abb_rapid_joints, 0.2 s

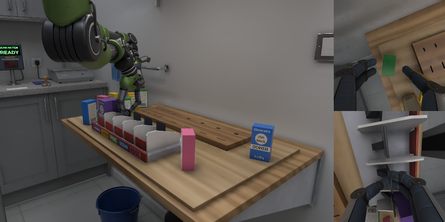R joints -47 3 89 -23 -72 -129, 381 70 98, -17 0 -99, -99 1 17, 0, tips 0 -5 142, 12 8 146, -12 8 146. L joints 24 37 46 32 -100 35, 654 392 150, 30 -1 -95, -42 -90 -12, 56, tips 0 37 145, 12 -36 147, -12 -36 147. Torso joints 838. Base. Camera -68 -743 338, 60 76 -25, 78 -62 0
T_ROB_R: MoveAbsJ [-47.2,2.7,89.0,-23.3,-72.1,-128.8], vmax, fine, tool0;
T_ROB_R: g_MoveTo 0.0;
T_ROB_R: Set_thumb [0.0,-5.5,142.2];
T_ROB_R: Set_index [11.5,7.7,145.6];
T_ROB_R: Set_middle [-11.5,8.0,145.8];
T_ROB_L: MoveAbsJ [23.9,36.6,46.1,32.0,-99.9,35.0], vmax, fine, tool0;
T_ROB_L: g_MoveTo 55.6;
T_ROB_L: Set_thumb [0.0,37.0,145.4];
T_ROB_L: Set_index [11.5,-35.7,146.6];
T_ROB_L: Set_middle [-11.5,-35.8,146.6];
Set_torso [837.7];
Set_base [0.0,0.0,0.0];

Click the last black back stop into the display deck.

T_ROB_R: MoveAbsJ [-47.4,2.6,89.2,-23.3,-72.6,-128.7], vmax, fine, tool0;
T_ROB_R: Set_thumb [0.0,27.6,118.0];
T_ROB_R: Set_index [11.5,-24.1,126.9];
T_ROB_R: Set_middle [-11.5,-23.8,127.1];
T_ROB_L: MoveAbsJ [23.9,37.0,45.6,32.0,-99.9,35.0], vmax, fine, tool0;
T_ROB_L: Set_thumb [0.0,37.0,145.6];
T_ROB_L: Set_index [11.5,-35.8,146.5];
T_ROB_L: Set_middle [-11.5,-35.9,146.5];
Set_torso [835.9];
Set_base [0.1,0.1,0.0];
